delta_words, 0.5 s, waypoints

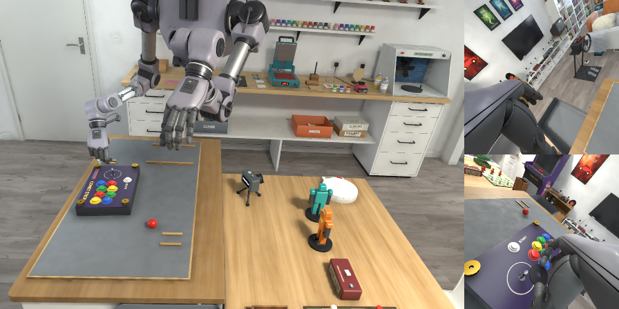R -468 730 1195, 5 100 1, 25 0 -97, 18, tips 15 24 108, 23 68 109, 5 45 65, -12 42 57, -28 39 52. L -102 361 742, 0 100 0, 40 0 92, 96, tips 15 12 123, 26 -105 124, 5 -106 125, -16 -106 122, -40 -102 103. Base. Camera 1723, 3 48 87, 100 -7 0

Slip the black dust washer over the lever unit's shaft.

R right 14 up 4 near 8 tipnear 1 ccw 3 tipleft 2 close 15t500503499i500496498m500500500r500499501l500500500 L right 0 B500500500
